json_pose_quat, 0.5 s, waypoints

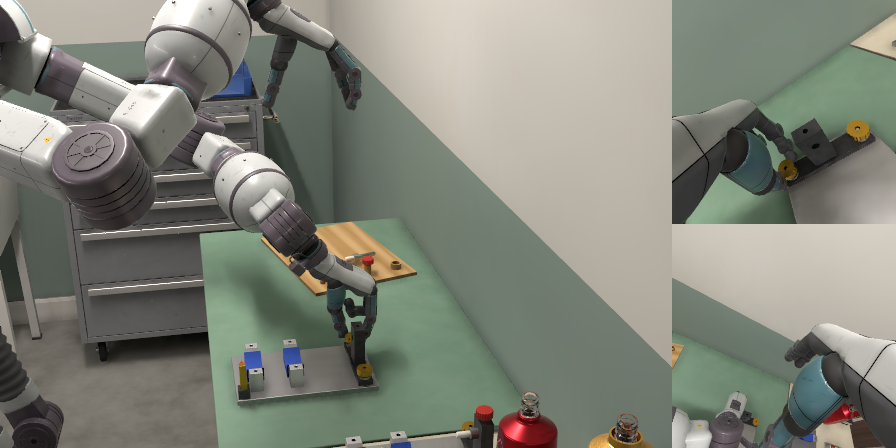R 700 -123 523, 0 0 -100, 100 0 0, 119, tips 21 -14 152, 30 130 154, 6 130 155. L 771 -108 51, 0 1 -100, -99 -15 0, 1, tips 7 -43 154, 37 -73 156, 9 -55 88. Camera 699 -1644 892, 3 93 -37, 100 -3 -2
{"right": {"position": [0.700, -0.123, 0.523], "rotation": [0.002, -0.707, -0.707, 0.000], "gripper": 0.119, "thumb": [0.021, -0.014, 0.152], "index": [0.030, 0.130, 0.154], "middle": [0.006, 0.130, 0.155]}, "left": {"position": [0.771, -0.108, 0.051], "rotation": [0.004, -0.759, 0.651, 0.002], "gripper": 0.001, "thumb": [0.007, -0.043, 0.154], "index": [0.037, -0.073, 0.156], "middle": [0.009, -0.055, 0.088]}}

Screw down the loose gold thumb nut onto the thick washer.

{"left": {"position": [0.771, -0.107, 0.050], "gripper": 0.009, "thumb": [0.007, -0.035, 0.153], "index": [0.036, -0.079, 0.155], "middle": [0.009, -0.055, 0.087]}}
